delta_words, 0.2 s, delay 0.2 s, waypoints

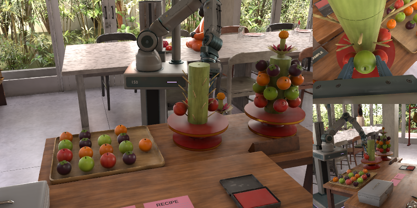R 181 402 1167, -25 75 -61, -93 0 37, 50. Base. Camera 590, -1 37 93, 100 2 0

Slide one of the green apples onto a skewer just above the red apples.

R left 2 down 6 near 7 tipaway 0 close 4 B500500500
